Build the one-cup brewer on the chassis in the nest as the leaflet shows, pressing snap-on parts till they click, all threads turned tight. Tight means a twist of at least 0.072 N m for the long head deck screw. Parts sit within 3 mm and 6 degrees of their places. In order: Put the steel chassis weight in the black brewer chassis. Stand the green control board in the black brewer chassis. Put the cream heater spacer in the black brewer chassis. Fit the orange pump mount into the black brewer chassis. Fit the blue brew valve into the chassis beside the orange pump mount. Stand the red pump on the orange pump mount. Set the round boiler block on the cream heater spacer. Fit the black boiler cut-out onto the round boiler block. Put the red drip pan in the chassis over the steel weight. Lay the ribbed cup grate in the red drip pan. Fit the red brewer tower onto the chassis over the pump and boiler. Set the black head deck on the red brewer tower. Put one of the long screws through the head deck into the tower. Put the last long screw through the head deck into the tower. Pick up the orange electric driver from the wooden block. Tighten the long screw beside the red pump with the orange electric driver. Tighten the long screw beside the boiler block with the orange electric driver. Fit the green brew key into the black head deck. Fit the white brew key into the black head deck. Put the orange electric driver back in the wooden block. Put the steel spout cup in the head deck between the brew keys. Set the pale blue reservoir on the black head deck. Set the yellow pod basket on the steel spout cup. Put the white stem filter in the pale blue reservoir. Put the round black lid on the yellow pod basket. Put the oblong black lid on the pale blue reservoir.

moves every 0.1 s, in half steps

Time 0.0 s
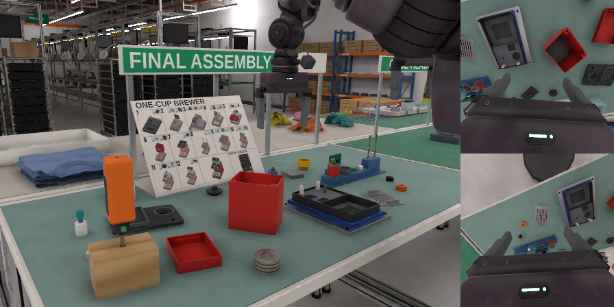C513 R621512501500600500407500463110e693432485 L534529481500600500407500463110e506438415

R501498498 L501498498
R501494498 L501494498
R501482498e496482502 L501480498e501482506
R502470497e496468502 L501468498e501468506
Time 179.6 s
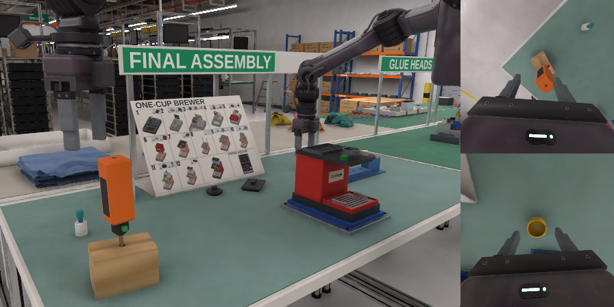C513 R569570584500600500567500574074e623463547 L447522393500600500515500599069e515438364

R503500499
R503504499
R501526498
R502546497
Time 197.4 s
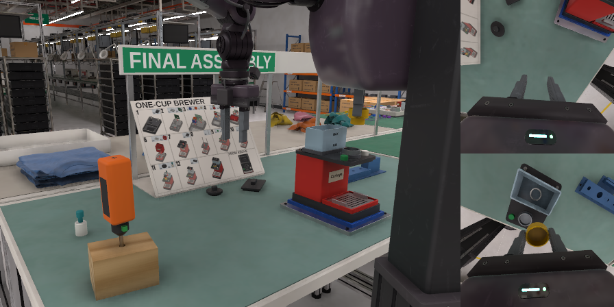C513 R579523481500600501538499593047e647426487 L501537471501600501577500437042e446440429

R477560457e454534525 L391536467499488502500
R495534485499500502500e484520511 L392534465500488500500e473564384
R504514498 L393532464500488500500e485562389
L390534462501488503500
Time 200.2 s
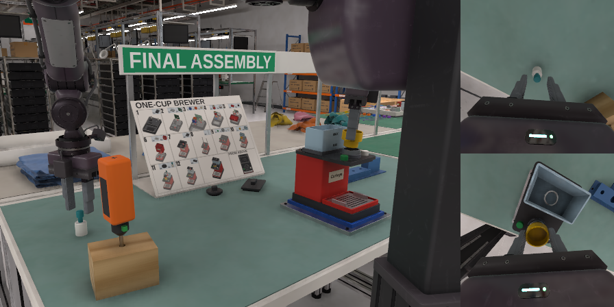C513 R575534475495600506538496592047e642432490 L419572446500600500593500462042e441458389

R501510498503500502500 L501520498
R506506494
R508502491 L504500498
R505502492492500495500
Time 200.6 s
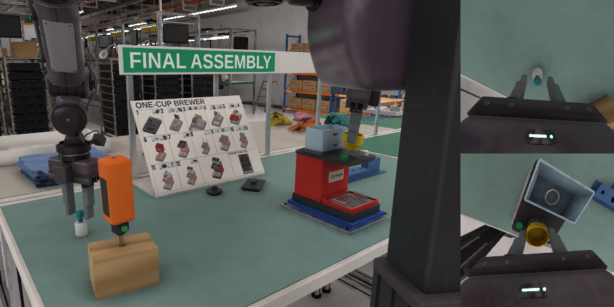C513 R575535475495600506538496592047e642433490 L419574446500600500593500462042e441458391

R501504498486500489500
R500504500
R501502498497500498500
hold
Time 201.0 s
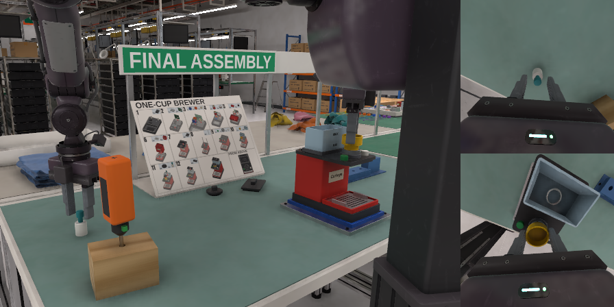C513 R575536475500600500538500593047e639433491 L419574446500600500593500462042e441458391

hold
hold
R504498498
hold
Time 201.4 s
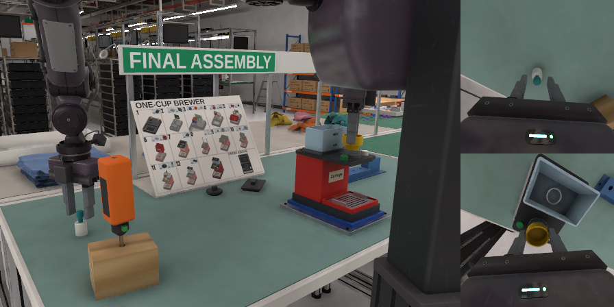C513 R575536475500600500538500593047e639433491 L419574446500600500593500462042e441458391

hold
hold
hold
R503510499
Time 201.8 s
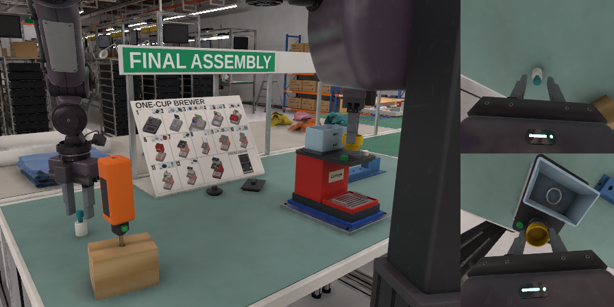C513 R575536475500600500538500593047e639433491 L419574446500600500593500462042e441458391

R502520501
R500516500
hold
hold
R504498498
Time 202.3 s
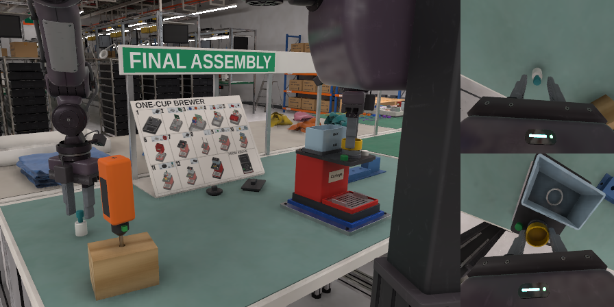C513 R575539475500600500538500593047e638435492 L419574446500600501593500462042e441458391

hold
hold
R501500498
R501500498500500500511 L501498498500500500466
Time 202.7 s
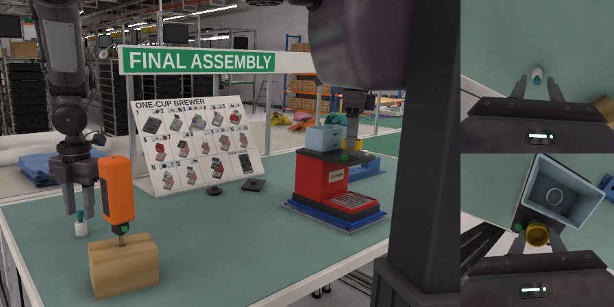C513 R575539475500600500538500593047e639435492 L419574446500600500593500462042e441458391

hold
hold
hold
hold
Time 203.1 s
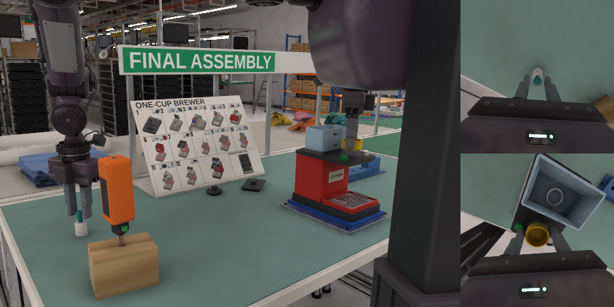C513 R575539475500600500538500593058e638435492 L419574446500600500593500462023e441458391

hold
hold
hold
R503486499 L507490500
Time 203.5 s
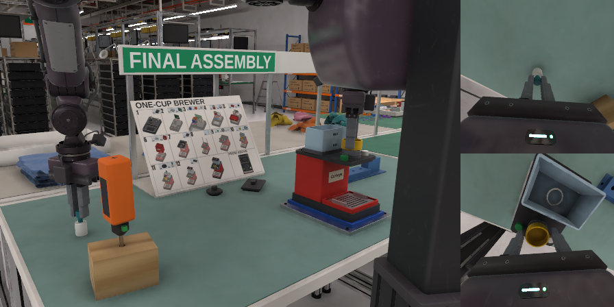C513 R575539475500600500538500593058e638435492 L419574446500600500593500462014e441458391

R501456498 L515470502500504500500
R510442504 L537452509500512500500
R534460514 L575446519500528500500
R559482530 L605444528500540500500
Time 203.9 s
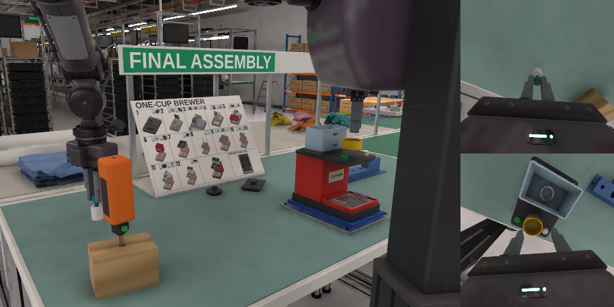C513 R579529478500600500538500593058e645430489 L430564449500600501586500448014e442458386

R581492544 L615444534499542502500
R590498552 L617446536500542500500
R592510553e581508461 L616448533500544500500
R591520550e572512460 L613448531500544500500
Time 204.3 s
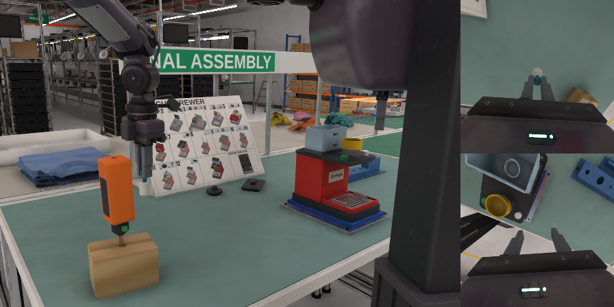C513 R596530488500600499538501593058e664431481 L453554457499600501567501426014e441457389

R590522549e565518460 L612448532498542499500
R590522549e560522460 L615448532498542499500
R588526548e548522464 L616446533500544500500
R573526538 L615446532501544498500
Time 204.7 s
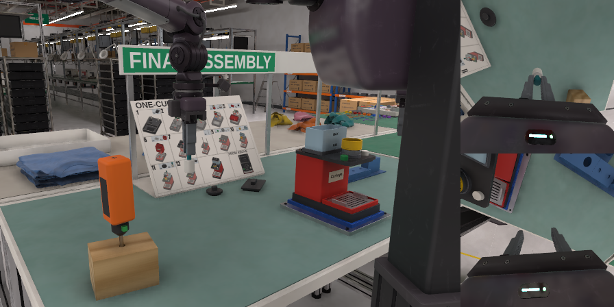C513 R618536500500600499538501593058e678436472 L481541465499600501535501406014e440455405

R538522519e514510490 L615448532501542498500e513466614
R508516503e498506503 L614448533500542500500e528440628
R499508497 L612446532500542500500e548416627
L613448531498542499500e566402617
